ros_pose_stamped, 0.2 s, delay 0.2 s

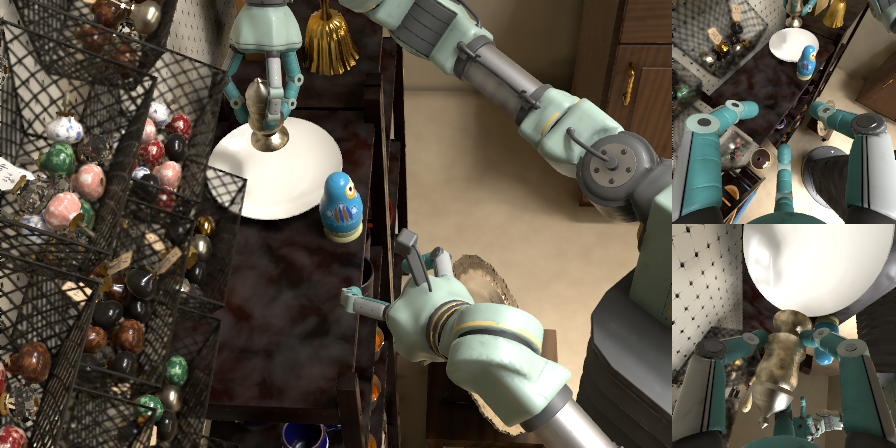R 319 -611 147, 41 35 -84, -62 79 2, 41, tips 0 -30 146, 25 14 146, -25 14 145. L 417 -246 200, -14 -78 -61, -91 -15 39, 65, tips 0 41 146, 35 -21 146, -35 -20 146. Camera 836 264 1176, -35 -51 -79, -76 64 -7
right_pose: {position: {x: 0.3191, y: -0.6108, z: 0.1468}, orientation: {x: -0.310, y: 0.908, z: 0.104, w: 0.264}}
right_gripper: {position: 0.0414}
right_thumb: {thumb_x: 0.0000, thumb_y: -0.0295, thumb_z: 0.1461}
right_index: {index_x: 0.0249, index_y: 0.0135, index_z: 0.1456}
right_middle: {middle_x: -0.0248, middle_y: 0.0137, middle_z: 0.1455}
left_pose: {position: {x: 0.4170, y: -0.2461, z: 0.2002}, orientation: {x: 0.734, y: -0.517, z: 0.187, w: 0.398}}
left_gripper: {position: 0.0653}
left_thumb: {thumb_x: 0.0000, thumb_y: 0.0406, thumb_z: 0.1463}
left_index: {index_x: 0.0354, index_y: -0.0207, index_z: 0.1461}
left_middle: {middle_x: -0.0351, middle_y: -0.0200, middle_z: 0.1462}

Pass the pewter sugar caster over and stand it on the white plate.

right_pose: {position: {x: 0.3160, y: -0.6211, z: 0.1258}, orientation: {x: -0.311, y: 0.907, z: 0.103, w: 0.266}}
right_gripper: {position: 0.0266}
right_thumb: {thumb_x: 0.0000, thumb_y: -0.0235, thumb_z: 0.1436}
right_index: {index_x: 0.0187, index_y: 0.0097, index_z: 0.1435}
right_middle: {middle_x: -0.0190, middle_y: 0.0100, middle_z: 0.1434}
left_pose: {position: {x: 0.4171, y: -0.2460, z: 0.2002}, orientation: {x: 0.734, y: -0.517, z: 0.187, w: 0.398}}
left_gripper: {position: 0.0657}
left_thumb: {thumb_x: 0.0000, thumb_y: 0.0405, thumb_z: 0.1463}
left_index: {index_x: 0.0350, index_y: -0.0207, index_z: 0.1461}
left_middle: {middle_x: -0.0353, middle_y: -0.0202, middle_z: 0.1462}
